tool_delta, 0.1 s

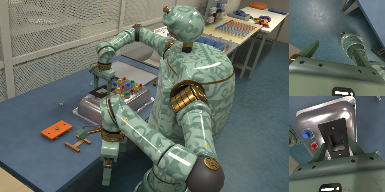R -113 705 1291, 1 100 0, -85 1 52, 70. L -19 628 659, 0 100 0, -1 0 100, 110. Base. Camera 839, 7 48 87, 99 -15 0

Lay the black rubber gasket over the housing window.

R500500506500500500498
